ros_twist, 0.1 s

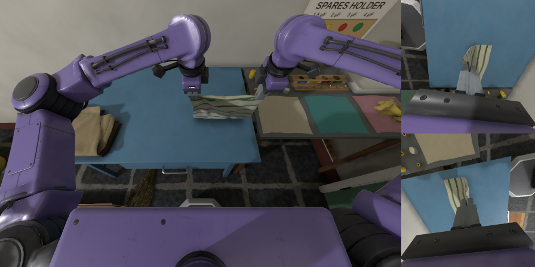R 486 -207 1063, 19 0 -98, -98 1 -19, 3. L 487 23 1063, 19 0 -98, 98 0 19, 3. Base. Head 0 60. Camera 117 0 1436, 50 0 -87, 0 -100 0

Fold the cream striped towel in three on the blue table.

right_twist: {linear: {x: -0.099, y: -0.001, z: -0.074}, angular: {x: 0.00, y: 0.13, z: 0.00}}
right_gripper: {position: 0.005}
left_twist: {linear: {x: -0.099, y: 0.000, z: -0.073}, angular: {x: 0.00, y: 0.10, z: 0.00}}
left_gripper: {position: 0.001}
cmd_vel: {linear: {x: 0.000, y: 0.000}, angular: {z: 0.00}}
head: {pan: 0.00, tilt: 0.00}
